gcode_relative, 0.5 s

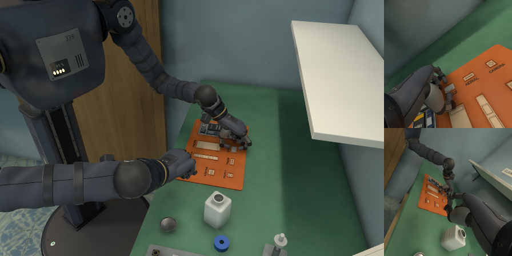R 519 15 118, 5 35 -94, -12 93 34, 0, tips 33 78 95, 29 109 122, 6 40 64, -10 38 59, -22 38 54. L 512 312 2, 8 -4 -100, -90 -44 -5, 15, tips 17 -26 107, 18 -69 108, 6 -45 68, -10 -41 61, -22 -40 54. Camera 848 -370 670, -48 63 -61, 79 62 1

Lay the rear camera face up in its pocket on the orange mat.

T2 G91 G1 X-14.4 Y26.1 Z16.6 A-9.2 B-4.4 C0.4 S10.6
T2 M100 (index) -0.8 1.4 -0.2
T2 M100 (middle) 0.0 1.5 3.6
T2 M100 (ring) 0.1 0.2 2.9
T2 M100 (little) -0.9 -0.9 0.1
